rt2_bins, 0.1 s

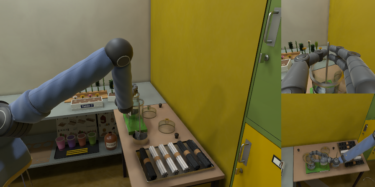R 851 -447 1043, 98 19 -2, 19 -98 0, 2, tips 0 -13 176, 15 11 178, -15 11 178. Base. Camera -431 -1077 1603, 84 36 -39, 39 -92 -2

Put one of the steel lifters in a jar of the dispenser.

0 128 128 128 128 128 128 255 128 122 130 128 133 130 128 133 130 128 128 128
